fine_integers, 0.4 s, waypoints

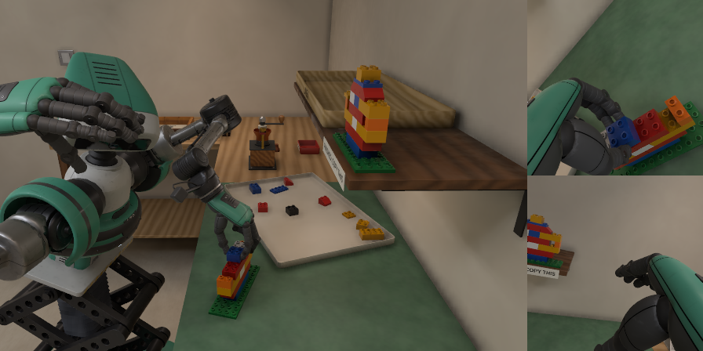R 404 -441 464, 58 42 -70, 80 -12 59, 96, tips 15 -12 123, 21 106 124, 4 106 125, -13 107 122, -28 104 102. L 476 -109 107, 1 -1 -100, -100 6 -1, 26, tips 15 -27 124, 24 -67 125, 6 -67 125, -10 -43 56, -22 -42 51. Base. Camera 683 -865 621, -17 91 -39, 98 19 1
40380,-44070,46418,19480,19882,11470,9600,1494,-1205,12306,2112,10569,12422,395,10637,12531,-1254,10673,12161,-2816,10438,10222,47555,-10862,10662,21505,-22878,153,2559,1477,-2660,12411,2363,-6694,12534,568,-6745,12465,-986,-4285,5589,-2203,-4167,5071,0,0,0

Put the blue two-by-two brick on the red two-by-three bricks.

40394,-44053,46415,19469,19880,11459,9600,1492,-1201,12307,2112,10562,12425,393,10631,12533,-1256,10666,12164,-2816,10434,10224,47580,-10872,9263,21504,-22879,143,1098,1808,-5767,11233,2161,-5078,12026,516,-5500,12018,-996,-4307,5583,-2145,-4184,5133,-2,6,3
